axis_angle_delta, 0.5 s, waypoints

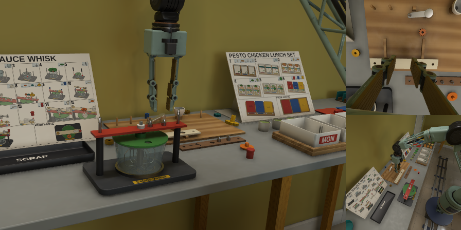R 68 -831 983, 1 2 -100, -99 12 -1, 42. Base. Camera 651 259 1303, -48 -83 -28, -87 48 6

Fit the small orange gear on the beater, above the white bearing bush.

position: -6.1 -7.9 -5.3; rotation: -0.07 0.01 1.00 22.3
base: -0.1 0.0 0.0
